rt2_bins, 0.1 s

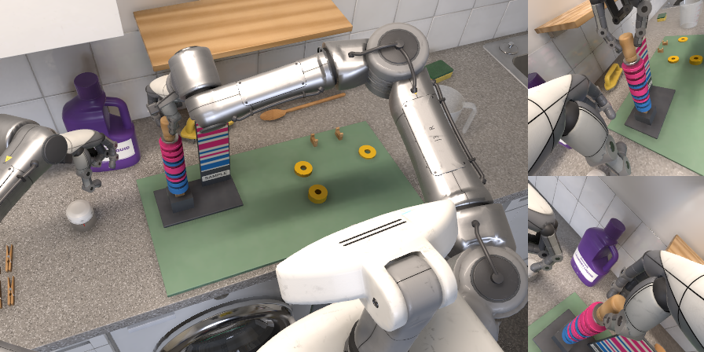R 691 82 303, 1 0 -100, 97 24 1, 21, tips 16 33 134, 26 69 135, 8 71 135, -11 47 60. L 653 235 245, -18 -19 -96, -72 69 0, 23, tips 15 -23 122, 17 -78 124, 7 -48 80, -11 -44 71. Camera -78 221 1054, 57 -28 -77, -41 -91 3

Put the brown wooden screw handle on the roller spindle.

0 128 128 128 127 127 86 240 128 128 128 128 128 128 128 128 128 128 128 128 128 128 128 128 128 128 199 128 128 128 128 128 128 128 128 128 128 128 128
